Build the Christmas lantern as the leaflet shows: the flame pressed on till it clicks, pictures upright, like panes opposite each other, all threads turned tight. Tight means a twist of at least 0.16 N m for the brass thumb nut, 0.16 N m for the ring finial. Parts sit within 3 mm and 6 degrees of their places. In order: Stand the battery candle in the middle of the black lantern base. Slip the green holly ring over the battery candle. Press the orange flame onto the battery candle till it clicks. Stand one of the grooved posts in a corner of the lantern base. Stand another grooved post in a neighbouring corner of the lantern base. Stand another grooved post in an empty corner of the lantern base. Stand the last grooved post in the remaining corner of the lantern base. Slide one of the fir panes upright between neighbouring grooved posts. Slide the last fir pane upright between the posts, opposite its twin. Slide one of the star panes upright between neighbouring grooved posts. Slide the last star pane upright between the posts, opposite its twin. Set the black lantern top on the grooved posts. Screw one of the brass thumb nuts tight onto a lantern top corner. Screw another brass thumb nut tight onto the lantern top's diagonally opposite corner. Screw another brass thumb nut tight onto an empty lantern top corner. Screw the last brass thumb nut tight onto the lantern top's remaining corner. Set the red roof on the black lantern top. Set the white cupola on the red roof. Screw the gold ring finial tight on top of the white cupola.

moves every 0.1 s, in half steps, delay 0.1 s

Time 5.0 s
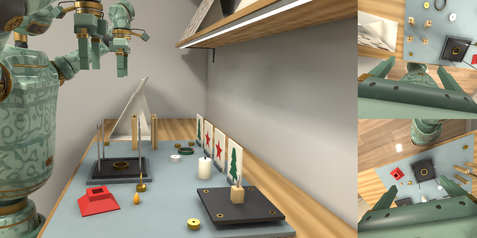C510 R441501440500600500495500600110e420473375 L449509512500600500506500400110e425469579

hold
R498500501 B500498500
B500491501
B501483503
L498498494 B502474505
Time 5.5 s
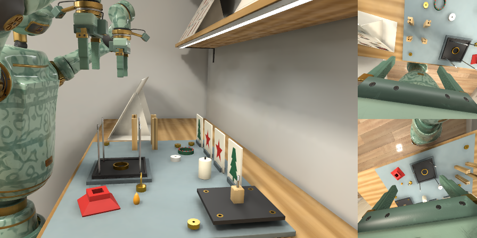C510 R441501438500600499494501600110e421473374 L449509511499600500506500400110e425469577

B502466506
B502460507
B502454508
R500498498 B502449508
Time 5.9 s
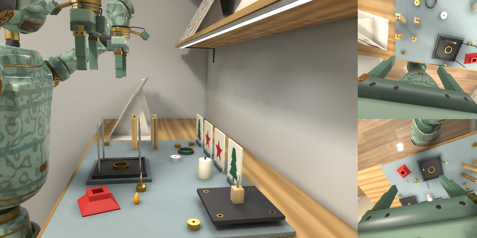C510 R444502424500600499492501600110e424473361 L450509497499600500508500400110e425469565

B503444509
B503442510
B503441510
B503441510
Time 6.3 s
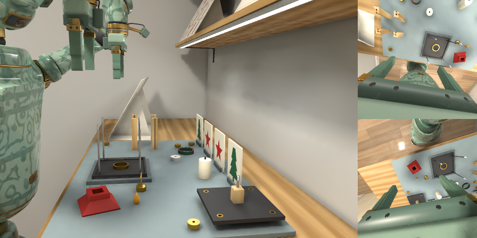C510 R448501402500600500490500599110e430473340 L452509475499600500511500401110e425469543

B503443510
B503446509
B503450508
B502455507
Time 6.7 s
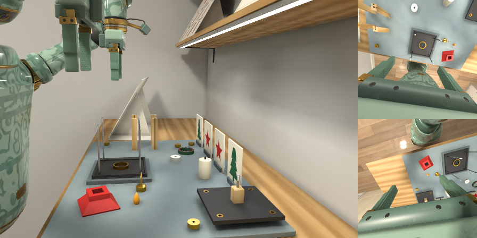C510 R453501381500600500487500599110e437473318 L455509454499600500514500401110e426469521

B501462506
B501470505
B501478504
B501486503
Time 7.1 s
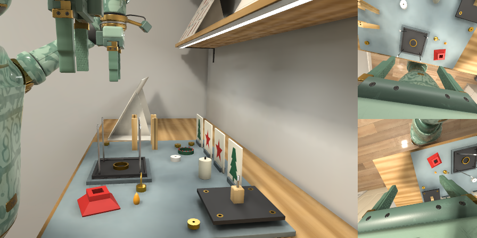C510 R456501367500600500485500599110e442473303 L457508440499600500516501401110e427469506

hold
hold
hold
hold
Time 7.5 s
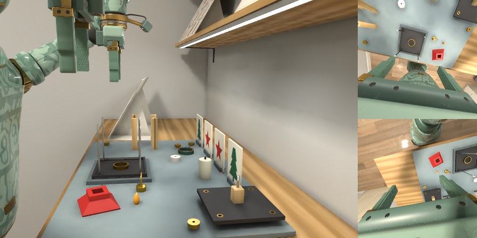C510 R457501365500600500485500599110e443473299 L458509439499600500516500401110e427469502

hold
E503500
E521503
E547507
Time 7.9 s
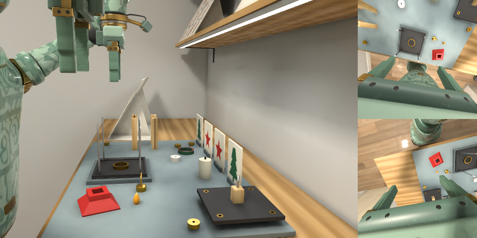C510 R457501365500600500485500599110e443473300 L458509439499600500516500401110e427469502

E567511
E568511
E548507
hold
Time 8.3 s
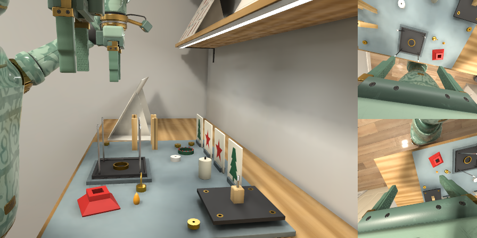C510 R457501365500600500485500599110e443473300 L458509439499600500516500401110e427469502

hold
hold
hold
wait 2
R499500492500508500500 L510508502500498500500
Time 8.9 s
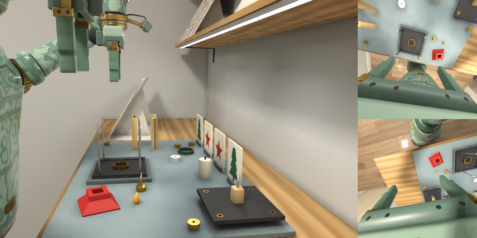C510 R457501365500600500485500599110e443473300 L458509439499600500516500401110e427469502

R500500484500516500500 L524518502500494498460
R502502474500530500500 L546534501501488496460
R503502466500544500500 L564550502501482494460
R504504462500556500500 L576558504503476492479
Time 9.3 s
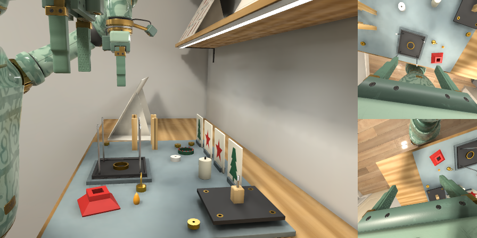C510 R457502362500600500497500600110e441474297 L463513439501600501521500402080e429471502

R502504462500564500500 L583560502503472490500
R501506464500566500500 L585560503504468488500
R503508466500566502500 L584560505504464488500
R505510468500564502500 L585558503504464488500
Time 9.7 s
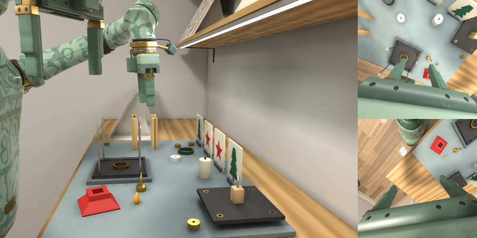C510 R458503354500600500542500591110e438477291 L480526440506600504540501408059e436478497

R507512469498564500500 L583556502506466489500
R507514469498562500500 L583558500508466489500
R507514469500556500500 L583560500508466489500
R506514471500546500500 L581562500505468491500
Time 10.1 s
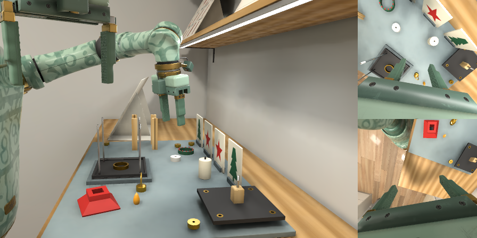C510 R460505347499600500580501560110e435481287 L499539441511599511563502422059e443485488

R506514477500536500500 L575562501505472491500
R505510483500526500500 L562558501505478493500
R504506488500516500500 L551550500505484495500
R501504494 L535534499503490496500
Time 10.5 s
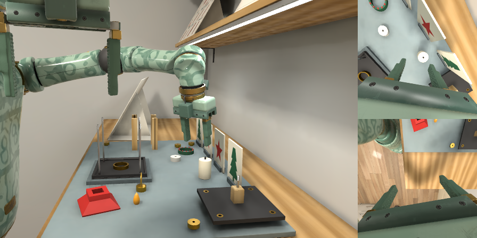C510 R461509342499600500594501535110e432485283 L514552441513598518577502437059e449495474

L520520499501496496500
R498498502 L508508501501498496500
L502502500
hold
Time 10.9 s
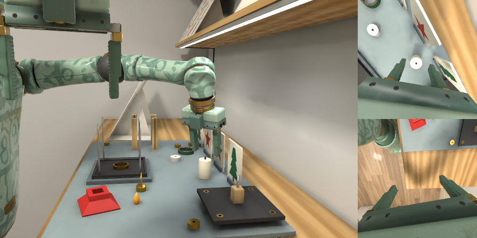C510 R462509341499600500595501532110e432485283 L519558441513597520581501441059e450499467

hold
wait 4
R498498500
hold
hold
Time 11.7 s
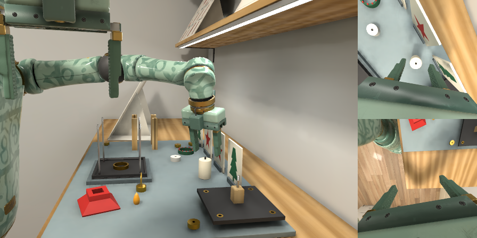C510 R462509341499600500595501532110e432485283 L520558441514597520581501441059e450499467

hold
L497510504
L497522506
L497534504
L498542502
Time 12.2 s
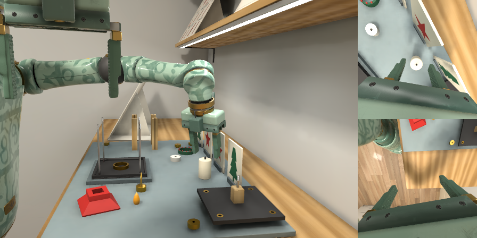C510 R462509341499600500595501532110e432485283 L519560441514597520581500441059e450501468

L498534500
L498520500
L500508500
hold
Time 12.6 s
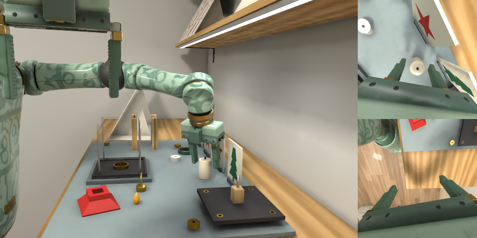C510 R462509341499600500595501532110e432485283 L519567441514597520581501441059e451505469

hold
L498498500500500500460
L498498502500500500460
L498498502500500500460
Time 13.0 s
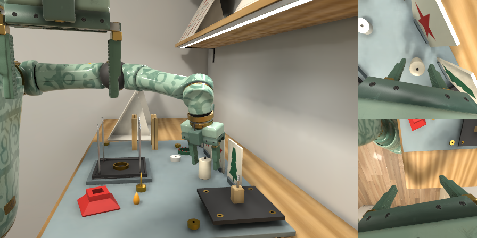C510 R462509341499600500595501532110e432485283 L519568441514597520581501441050e451505468

L500498500500500500490
L500498500500500500490
L498500500500500500490
hold
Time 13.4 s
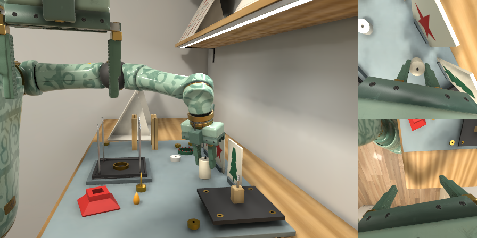C510 R462509341499600500595501532110e432485283 L519568441514597520581501441034e451505468

hold
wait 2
L498488500
L498474502
L491458507
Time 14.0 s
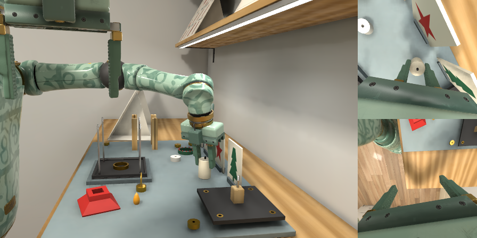C510 R462509341499600500595501532110e432485283 L519567441514597520581501441034e450504469

L480444513e495470534
L462434525
L444430534
L428436534
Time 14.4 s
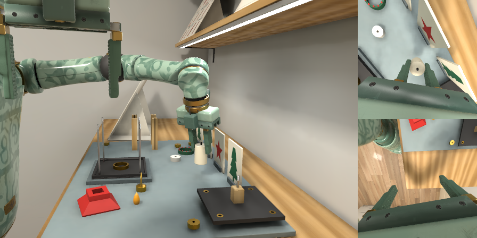C510 R462509341499600500595501532110e432485283 L515556444515597520580500441034e449497476

L415446530
L405462524
L400476519
L395490512
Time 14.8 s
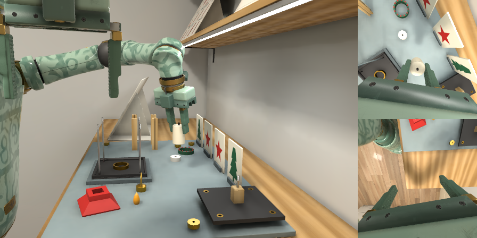C510 R462509341499600500595501532110e432485283 L498545450515597520580500441034e442488494

L396502506
L397516501
L400526495
L410538490e495528521
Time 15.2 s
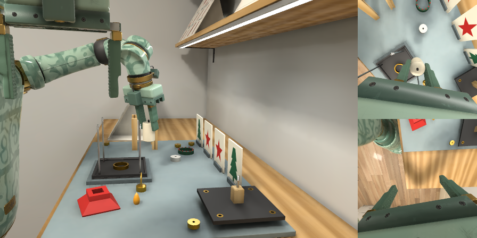C510 R462509341499600500595501532110e432485283 L479544452515597520581500441034e435486505

L427548491
L449548492
L469540493
L484530496
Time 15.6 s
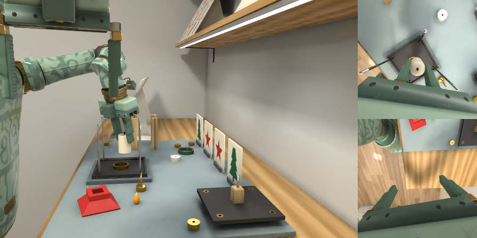C510 R462509341499600500595501532110e432485283 L461553450514597520581500441034e434492509

L494522497
L498514500
hold
hold
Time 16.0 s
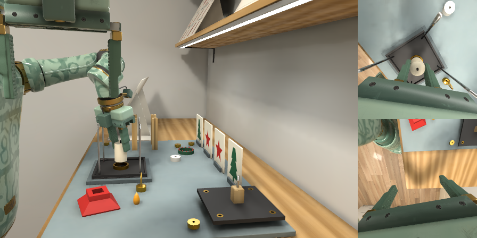C510 R462509341499600500595501532110e432485283 L458559449513597520581501441034e435495509

hold
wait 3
L498502498
L498506498
L498508500
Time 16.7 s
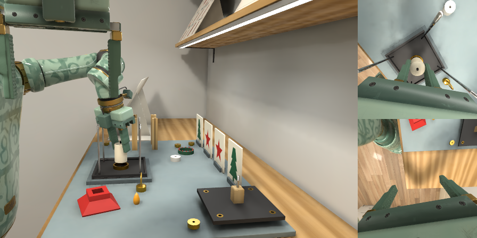C510 R462509341499600500595501532110e432485283 L458560449513597520581501441034e435495509

L498508500498502500500
L498508500
L498508500500500500500
L500508500
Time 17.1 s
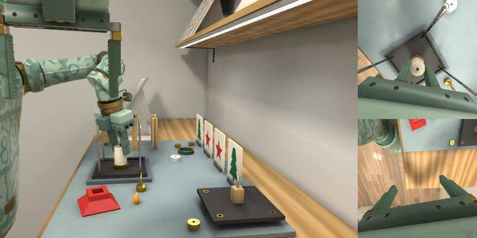C510 R462509341499600500595501532110e432485283 L458562449514597519580500440034e435496509

L500508500
L498508500
L498508500
hold
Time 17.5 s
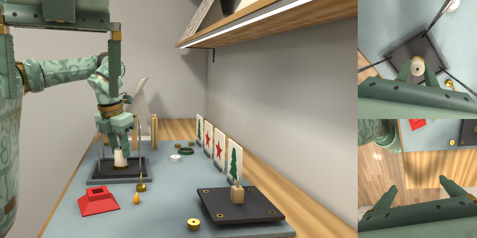C510 R462509341499600500595501532110e432485283 L458564449514597519580501440034e436497509

hold
hold
L500500500500500500513
hold
hold
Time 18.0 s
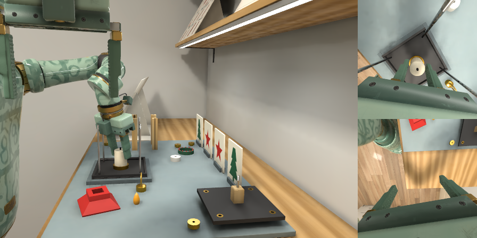C510 R462509341499600500595501532110e432485283 L458564449513597519580501440047e436498509

L498498500
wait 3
L500484500
L500466500
L498438500
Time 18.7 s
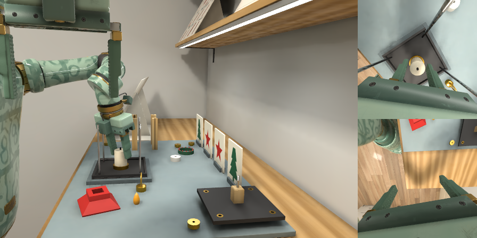C510 R462509341499600500595501532110e432485283 L458563449514597519580501440047e436497509

L500416502498500502500
L506406511
L515410522495500503500
L530430541493500505500
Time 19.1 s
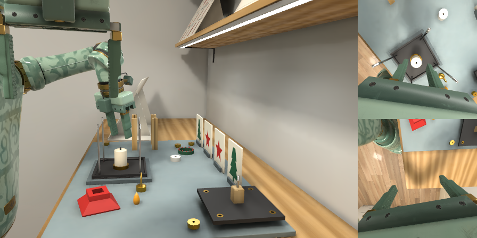C510 R462509341499600500595501532110e432485283 L458549450513597518580500440047e432487510

L546458558493500507500
L560486568493500507500
L568510571493500505535
L570528569491500505500
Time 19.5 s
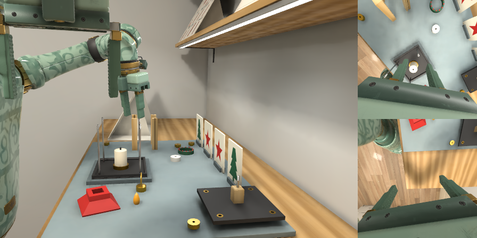C510 R462509341499600500595501532110e432485283 L468536461508599512580501440047e425484516

L571538563491500507500
L572548561493500507500
L572554557493500505500
L571560555493500503500
